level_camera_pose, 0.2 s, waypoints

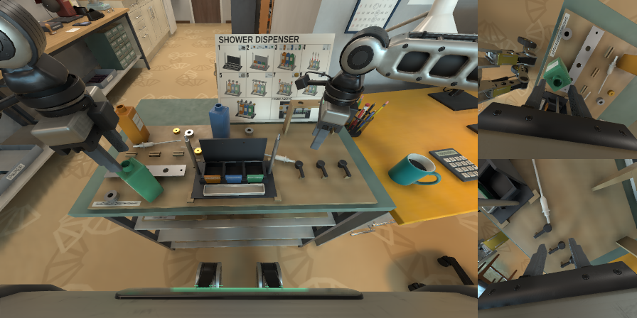R 214 311 315, -1 100 0, 36 1 93, 44. L -251 256 207, 1 100 0, -20 0 98, 44. Base. Head 0 52. Camera 433, 0 79 62, 100 0 0
R553578329499600500536501593044 L437564302501600500480500598044 B500500500 E500500

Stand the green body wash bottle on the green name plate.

L437564302500600500480500598044 E501500
